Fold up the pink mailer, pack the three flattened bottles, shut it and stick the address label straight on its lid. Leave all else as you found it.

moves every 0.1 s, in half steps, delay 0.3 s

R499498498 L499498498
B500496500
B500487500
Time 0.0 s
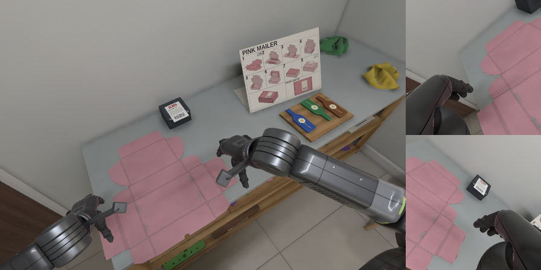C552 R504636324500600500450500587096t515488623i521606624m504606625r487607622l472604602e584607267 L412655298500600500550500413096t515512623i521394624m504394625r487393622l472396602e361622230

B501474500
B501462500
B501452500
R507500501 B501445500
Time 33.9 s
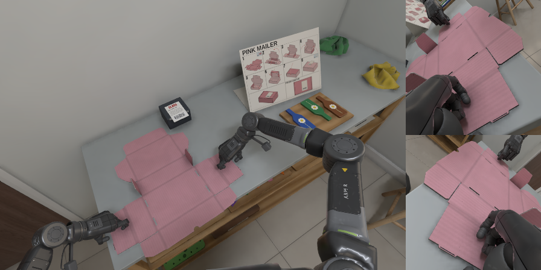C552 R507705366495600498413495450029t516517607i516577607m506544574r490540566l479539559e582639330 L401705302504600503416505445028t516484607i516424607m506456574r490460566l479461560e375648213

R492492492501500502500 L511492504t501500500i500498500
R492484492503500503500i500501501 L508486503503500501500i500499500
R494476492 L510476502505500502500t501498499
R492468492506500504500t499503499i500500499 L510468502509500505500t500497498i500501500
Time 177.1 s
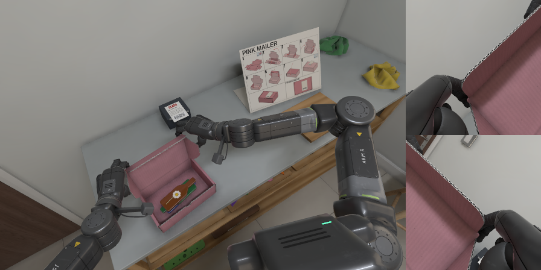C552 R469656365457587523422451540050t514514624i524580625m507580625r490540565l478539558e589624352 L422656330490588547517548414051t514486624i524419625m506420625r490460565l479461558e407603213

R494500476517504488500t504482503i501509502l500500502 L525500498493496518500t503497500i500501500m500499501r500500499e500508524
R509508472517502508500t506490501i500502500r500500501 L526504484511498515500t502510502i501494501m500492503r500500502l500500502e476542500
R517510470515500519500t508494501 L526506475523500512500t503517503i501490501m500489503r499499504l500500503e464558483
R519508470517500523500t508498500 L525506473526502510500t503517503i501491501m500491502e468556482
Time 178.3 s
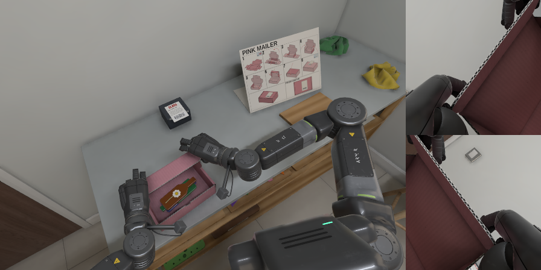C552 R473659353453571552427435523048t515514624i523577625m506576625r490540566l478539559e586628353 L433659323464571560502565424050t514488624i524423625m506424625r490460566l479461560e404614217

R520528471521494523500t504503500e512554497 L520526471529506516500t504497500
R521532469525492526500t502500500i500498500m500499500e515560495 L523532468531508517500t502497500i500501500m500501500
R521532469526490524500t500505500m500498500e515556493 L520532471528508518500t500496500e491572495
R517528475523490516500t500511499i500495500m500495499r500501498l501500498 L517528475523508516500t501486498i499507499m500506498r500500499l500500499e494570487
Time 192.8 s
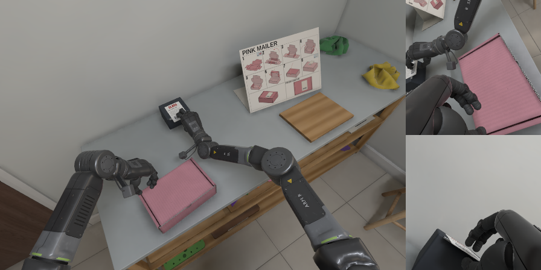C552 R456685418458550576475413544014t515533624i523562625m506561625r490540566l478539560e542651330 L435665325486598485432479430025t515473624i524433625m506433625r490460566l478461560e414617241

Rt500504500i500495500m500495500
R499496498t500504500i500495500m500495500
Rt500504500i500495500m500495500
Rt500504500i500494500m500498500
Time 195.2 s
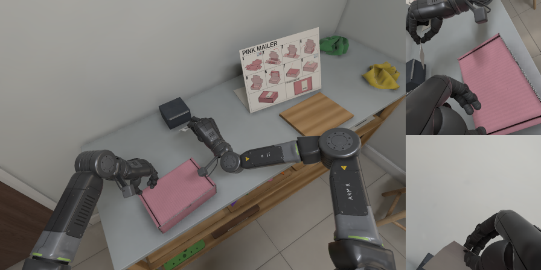C552 R473661382450550571471413541000t515541623i524553624m507552625r490542556l478542551e577632331 L435665325486598485432479430025t515473624i524433625m506433625r490460566l478461560e414617241

R476502388e454506510
R474502387e441504511
R475502389
R474502393
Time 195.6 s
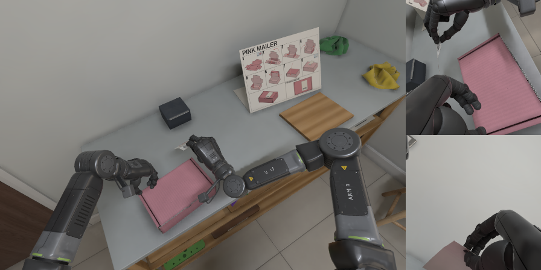C552 R471662358449550570471413540000t515541623i524553624m507552625r490542556l478542551e575632331 L435665325486598485432479430025t515473624i524433625m506433625r490460566l478461560e414617241

R476502401
R480500421e435510503
R487500440e447504499
R493498466
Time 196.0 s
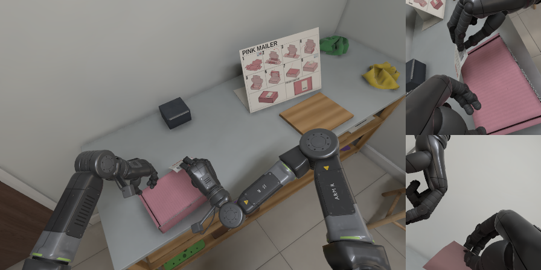C552 R467662340449550570471413540000t515541623i524553624m507552625r490542556l478542551e566634333 L435665325485598485432479430025t515473624i524433625m506433625r490460566l478461560e414617241

hold
hold
hold
Ri499495499m499493496r500501499
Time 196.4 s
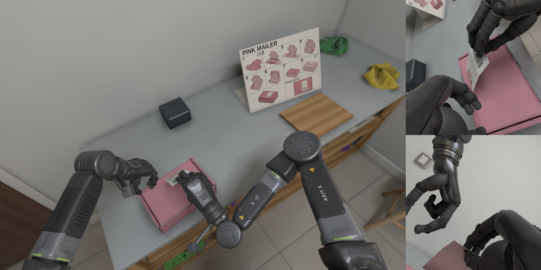C552 R465663330449550570471413540000t515541623i524553624m507552625r490542556l478542551e555636333 L435665325486598485432479430025t515473624i524433625m506433625r490460566l478461560e414617241

R499498498
R497504499503500497500
R495512498504500494500 L500498496
R495516498504502494500
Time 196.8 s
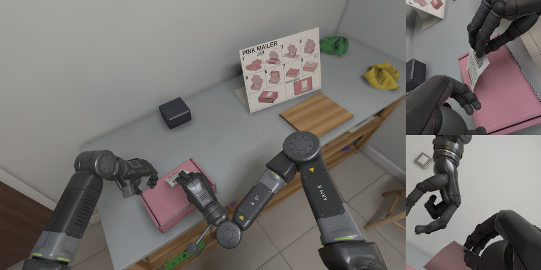C552 R465663330449550570471413540000t515541623i524553625m507552625r490543556l478542551e555636333 L435665325486598485432479430025t515473624i524433625m506433625r490460566l478461560e414617241

R496516500 L499498494
R498514501
R500512500 L503498497500498500500
R502512495 L512504508
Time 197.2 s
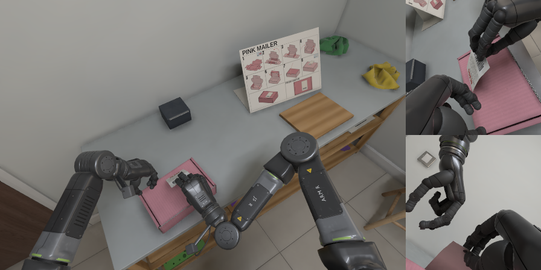C552 R464666330451550572468413539000t515541623i524552625m507552624r490543556l478542551e553637332 L435665325486598485432479430025t515473624i524433625m506433625r490460566l478461560e414617240

R505514491 L525512522
R508520488 L541522534
R511524484 L555530541
R512530482 L560536541
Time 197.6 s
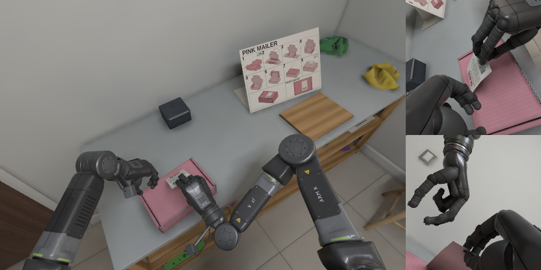C552 R464668330451550572468413539000t515541623i524552625m507552624r490543556l478542551e553639332 L436666326486598485433479429025t515473624i524433625m506433625r490460566l478461560e414617241

R512534482e505544498 L558538538e549522542
R511542484e511558495 L546540530e541522534
R510544487500500500500e516562493 L534542522e531524526
R505528491e511540495 L518540512
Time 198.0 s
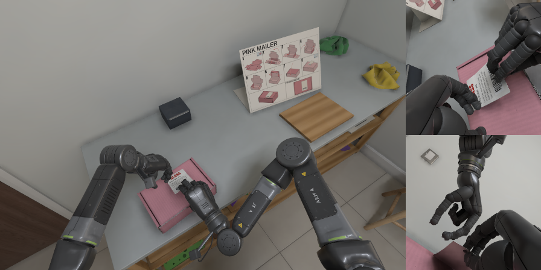C552 R466674327451550572468413539000t515541623i524552625m507552624r490543556l478542551e552645332 L447673335486598484433479429025t515473624i524433625m506433625r490460566l478461560e424622251

Rt502509497i498494497 L509534505
R498498496 L502528499
Rt501507498i499496498m499495498 L501522497
R499496498t500502499i500499500m500498499
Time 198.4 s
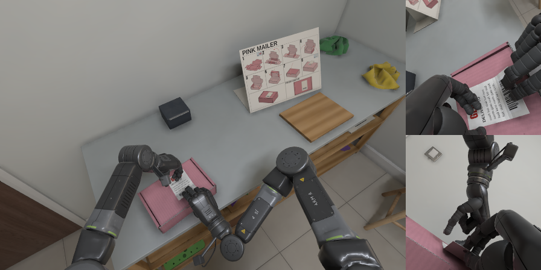C552 R467681325451550572468414539000t515541623i524552625m507552624r490543556l478542551e554653331 L452681339486598484433479429025t515473624i524433625m506433625r490460566l478461560e428626254

R498494501t500499500i501501500m500501500 L498514495i501497501
R497492503t500499500i500501500m500502500 Li501496502
R496490502t500498500i500502500m500502500 Li501495502m500497502
R496490502t500497500i500503500m500503500 Li501494502m500496502
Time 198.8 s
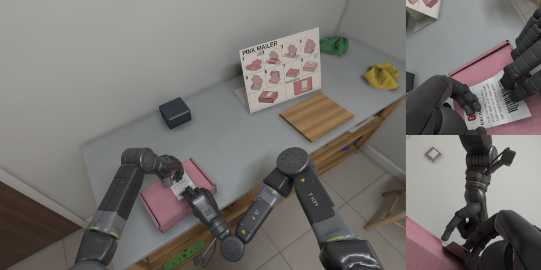C552 R467680325451550572468413539000t516540623i524553625m507552625r490543556l478542551e554653331 L453682339486598486433480429022t515473624i523437624m506435624r490460566l478461560e428627254

R496490502499500498500 Li501493502
R494488507490500491500t500491500i500509500m500509500r500499502l500499501 Li501492502m500495502
R493484510478500486500t500494500i500504500m500505500l500500503
R491484510471500480500t500487501i500508501m500509501r500498506l500499504e511462506 Li501491502m500494502
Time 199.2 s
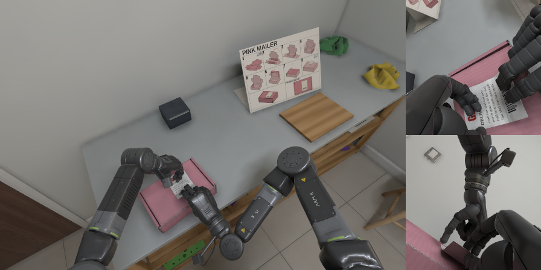C552 R467679326451550571468414539003t515537623i524556625m506555625r490543556l478542551e554652331 L453682339486598486433480429022t515473624i523437624m506435624r490460566l478461560e428627254

R492488508468500477500i500504501m500504501r500499504l501498506e510458507 Li501491502
R492492508467500475500t499486500i500508500m500508500r500497504 Li501490502
R494496507466500473500t499489500m500505500r500498503l500500502 Lm501494503
R494498505467500475500t499492500m500504500r500499503l500500502 Li502489503
